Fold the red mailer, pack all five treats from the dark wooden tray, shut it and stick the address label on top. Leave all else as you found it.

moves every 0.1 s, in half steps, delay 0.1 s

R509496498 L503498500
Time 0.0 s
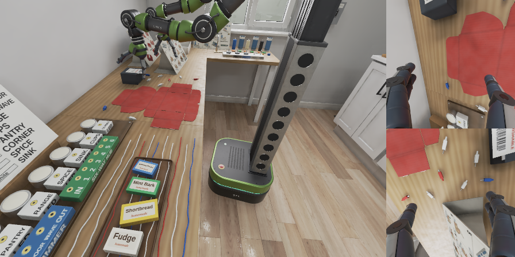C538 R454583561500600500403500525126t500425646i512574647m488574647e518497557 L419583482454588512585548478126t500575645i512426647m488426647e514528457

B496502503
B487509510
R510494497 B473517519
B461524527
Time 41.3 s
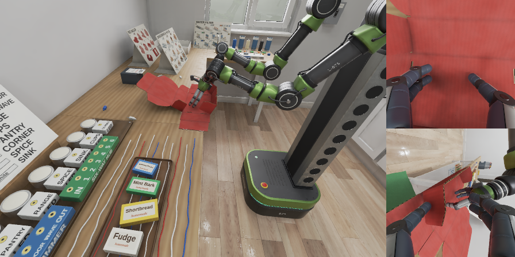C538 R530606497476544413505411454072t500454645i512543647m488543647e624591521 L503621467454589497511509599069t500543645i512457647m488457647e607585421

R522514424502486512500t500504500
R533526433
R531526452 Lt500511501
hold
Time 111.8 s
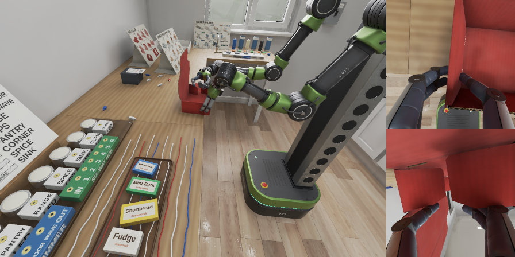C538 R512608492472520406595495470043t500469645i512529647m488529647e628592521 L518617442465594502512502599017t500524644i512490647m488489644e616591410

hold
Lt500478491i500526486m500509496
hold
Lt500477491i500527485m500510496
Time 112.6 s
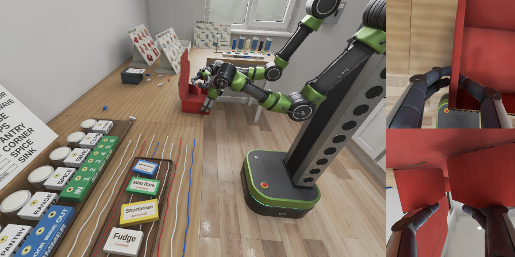C538 R512608492472520406595495470043t500469645i512529647m488529647e629592521 L517617441465594502512502599004t500515642i512494645m488493642e616591410

Lt500482492i500530483m500512495
Lt500481491i500530482
hold
Lt500479490i500530480m500513493
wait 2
Lt500485494i500523488m500509496
Lt500496499i500507497m500503499
Lt500501500i500499500m500499500
Lt500502500i500498500m500498500
Lt500503500i500498500m500497500
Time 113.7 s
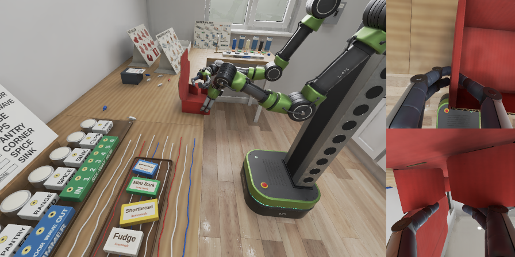C538 R512608492472520406595495470043t500469645i512529647m488529647e629592521 L517617441465594502512502599006t500516643i512494646m488493643e616591410

Lt500505500i500496499m500495500
Lt500513502i500479499m500484502
Lt500511502i500477499m500480503
Lt500507502i500482500m500485503
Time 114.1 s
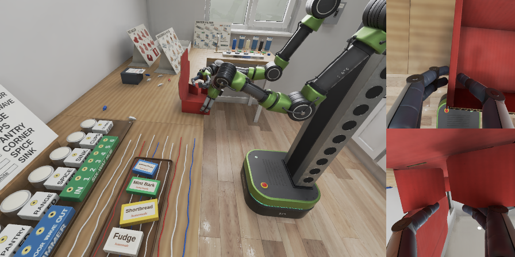C538 R512608493472520406595495470042t500470645i512529647m488529647e629592521 L518617442465594502513502599018t500522643i512487646m488486644e616591410

Li500494500m500493501
Lm500499501
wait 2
Li500501501
L500492500
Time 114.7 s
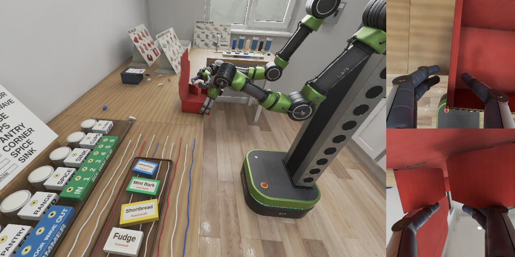C538 R512608493472520406595495470042t500470645i512529647m488529647e629592521 L517617442465594502513502599040t500529645i512471646m488472647e616591410

L502470499
L499442498
L493424498
L481420495501500502500m500499500
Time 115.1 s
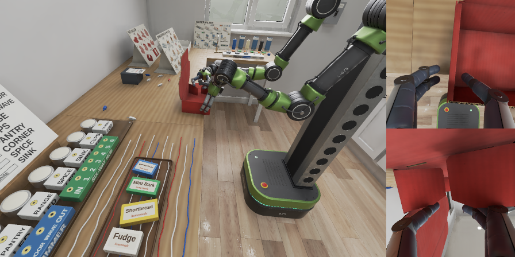C538 R512608493472520406595495470042t500470645i512529647m488529647e629592521 L517611442465594502513502599040t500529645i512472647m488473647e614590410

L460432491504500502500
L445450485505500503500
L446480474505500503500
L458504467
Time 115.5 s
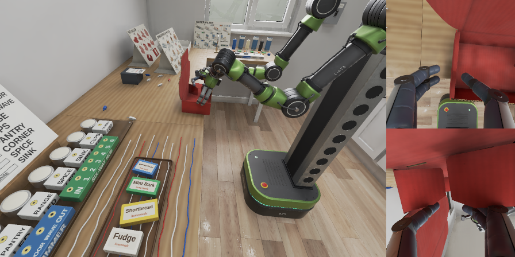C538 R512608493472520406595495470042t500470645i512529647m488529647e629592521 L510602440464593504513500599040t500529645i512472647m488472647e606586410

L475518471
L488522482
L495520494
L499520498
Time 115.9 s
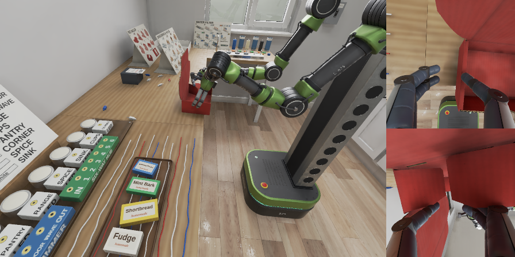C538 R512608492472520406595495470042t500470645i512529647m488529647e629592521 L507605437463593505513499599040t500529645i512472647m488472647e605586409

L502526499
L502530499
Lt500501501
hold
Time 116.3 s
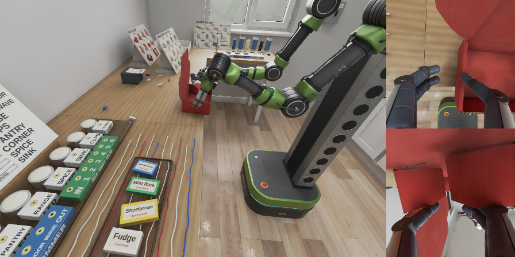C538 R512608493472520406595495471042t500470645i512529647m488529647e628592521 L507605437462592507513498599039t500528644i512472647m488472647e606586408

Lt500502502
hold
Lt500503503
hold
Lt500504503
Lt500504502
R502508496m500501500 L500520500
